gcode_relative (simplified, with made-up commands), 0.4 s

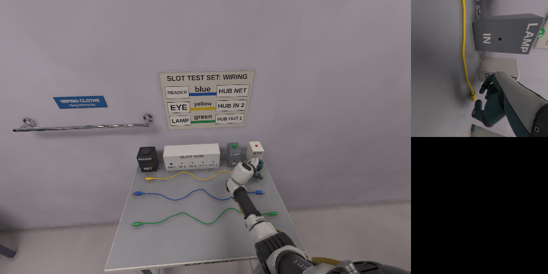R 491 -508 21, -24 -73 -64, 95 -32 0, 7, tips 18 32 105, 18 63 107, 6 43 70, -10 40 63, -21 40 57. Base. Camera 76 -36 706, 73 -29 -62, -37 -93 0

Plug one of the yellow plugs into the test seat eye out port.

G91 G1 X1.0 Y0.5 Z-17.9 A0.0 B0.0 C0.0 S15.7
M100 (thumb) 0.2 -2.7 1.5
M100 (middle) 0.0 -0.6 1.2
M100 (ring) 0.1 0.1 0.8
M100 (little) 0.3 0.3 2.4
